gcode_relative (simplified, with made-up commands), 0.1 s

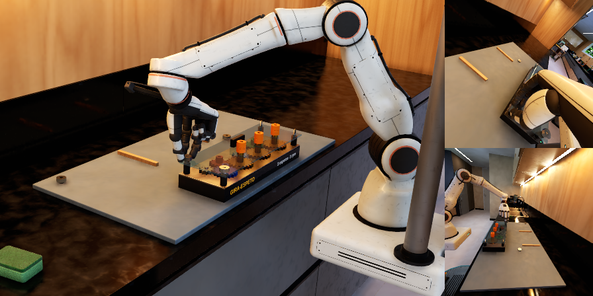R 561 192 113, 2 -5 -100, 15 -99 6, 11, tips 25 50 175, 34 78 177, 9 87 177, -14 57 86, -30 57 77. Base. Camera -363 1471 736, 50 -79 -36, -83 -55 5

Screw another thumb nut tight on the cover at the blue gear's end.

G91 G1 X0.6 Y-0.4 Z-0.3 A-0.1 B-0.2 C-11.4 S0.1
